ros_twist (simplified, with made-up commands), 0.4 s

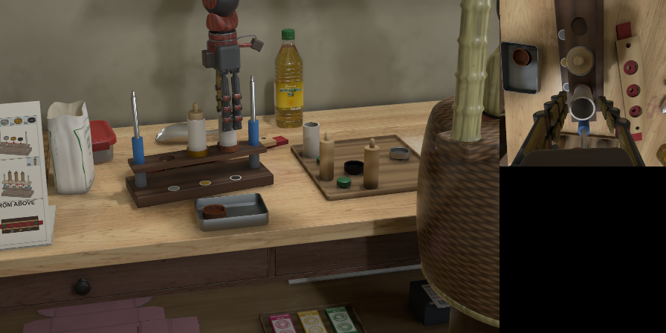R 636 308 164, -1 -1 -100, 99 -13 -1, 59. Camera -885 1020 742, 82 -42 -39, -46 -89 -3

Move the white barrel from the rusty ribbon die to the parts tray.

twist: {linear: {x: -0.001, y: 0.000, z: 0.001}, angular: {x: 0.02, y: 0.01, z: 0.00}}
gripper: {position: 0.033}
